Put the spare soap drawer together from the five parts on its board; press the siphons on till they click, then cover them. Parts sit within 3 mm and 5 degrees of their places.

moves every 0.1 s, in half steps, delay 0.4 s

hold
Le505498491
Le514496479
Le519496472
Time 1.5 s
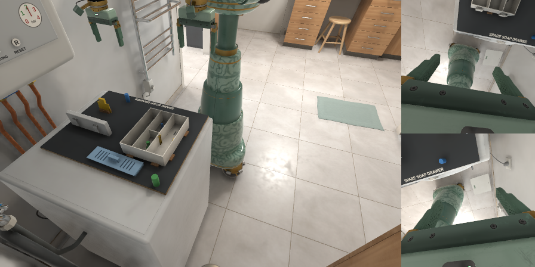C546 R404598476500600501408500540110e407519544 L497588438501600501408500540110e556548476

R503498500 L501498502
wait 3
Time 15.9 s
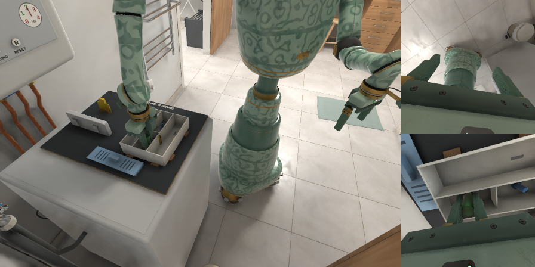C546 R452650378500600500535500594020e463529408 L632633389500600501410500456110e645595457

R500522500
hold
R500516500
R500508500
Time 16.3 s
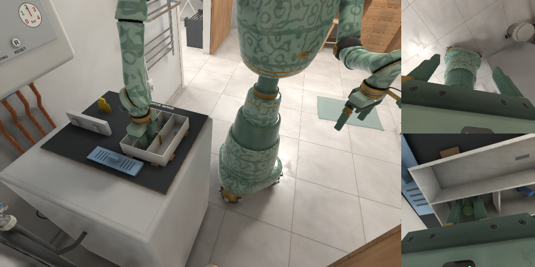C546 R452652378499600500536501593020e463531408 L632633389500600501410500456110e645595457

R500504500
R500500500
R500498500
hold
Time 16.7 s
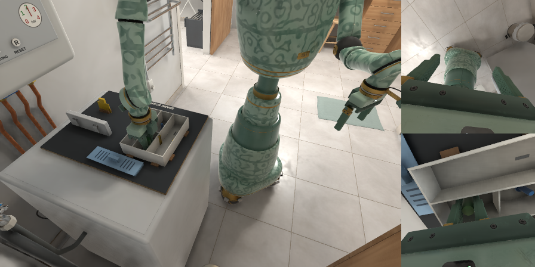C546 R452652378499600500536500593020e463531408 L632634389500600501410500456110e645595457

hold
R500498500500500500514
hold
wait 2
R501492502
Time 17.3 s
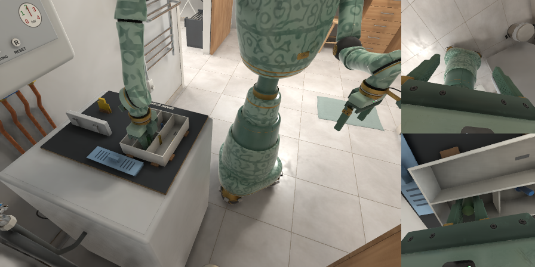C546 R452652378499600500536500593020e463531408 L632633389500600501410500456110e645595457

R501476502
R501458502
R500442500
R501448502
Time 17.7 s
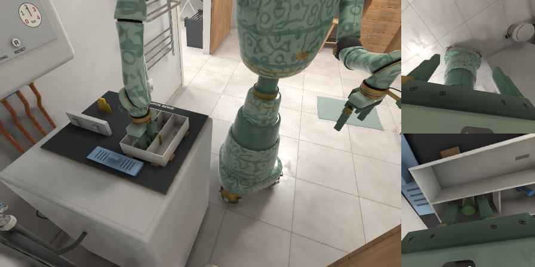C546 R452651378499600500536500593034e463530408 L632633389500600501410500456110e645595457

R500474503e496480511
R498494501e489502521
Re489510519
Re492506516
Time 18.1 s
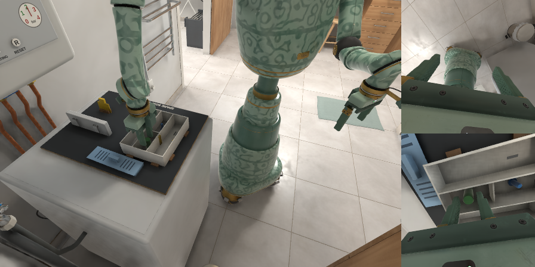C546 R452640378499600500536501593034e463520408 L632633389500600501410500456110e645595457

Re493508513
Re491510517
hold
R501500502e492508516
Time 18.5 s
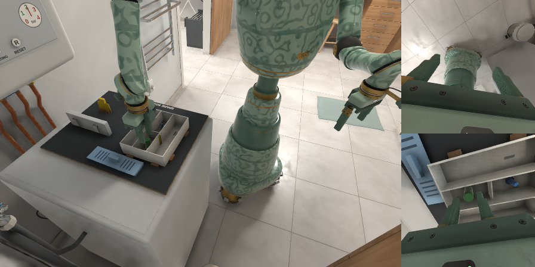C546 R452640378499600500536500593034e461521412 L632633389500600501410500456110e645595457

Re490510520
Re490512520
Re492510519
R498500501e490516523
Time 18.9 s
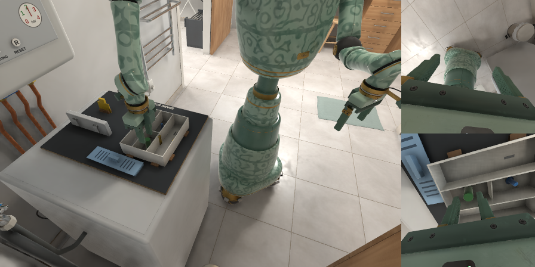C546 R452640378499600500536500593034e459522415 L632633389500600501410500456110e645595457

Re492514522
R501500502e492514522
Re491516525
Re491520527
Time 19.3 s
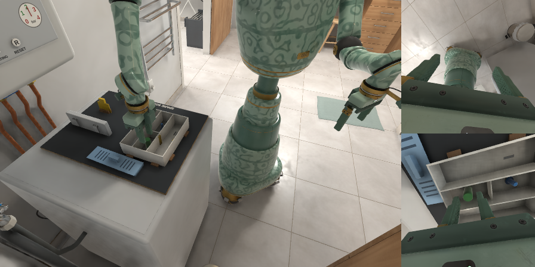C546 R452640378499600500536500593034e458525419 L632633389500600501410500456110e645595457

Re492524529 Le499502498
Re493528533 Le500498500
Re495534532
Re496538534
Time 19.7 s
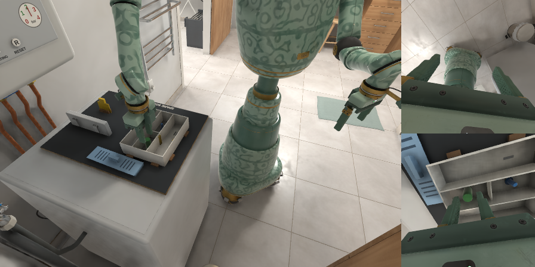C546 R452640378499600500536501593034e456529424 L632633389500600501410500456110e645595457

Re498544540
Re501548540
Re505554539
Re509558541
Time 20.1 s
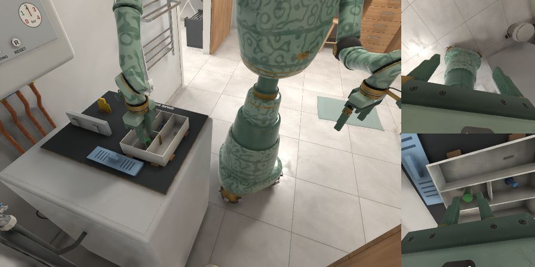C546 R452640378499600500536500593034e455536431 L632633389500600501410500456110e645595457

Re513560536
Re518562532
R500500500500500500509e522564528
R488486507e515540526
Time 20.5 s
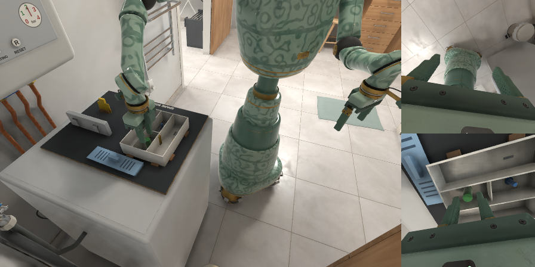C546 R452640378499600500536500593034e456547440 L632633389500600501410500456110e645595457

R468466515501500504500e500502520
R440462524503500508500e494482518
R415474534505500509500e495484517
R401486540505500509500e498490517
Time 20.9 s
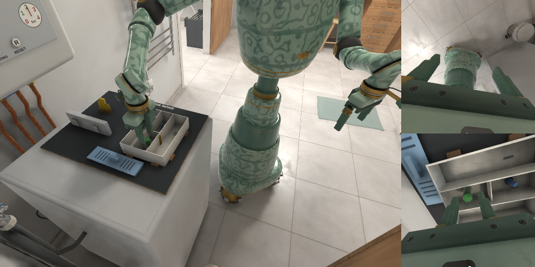C546 R451639379499600500536500593043e460559446 L632633389500600501410500456110e645595457

R398492542503500510500e499496511
R397496540503500510500e500498503
R395496542503502510500e498496494
R397496540503502510500e498500484
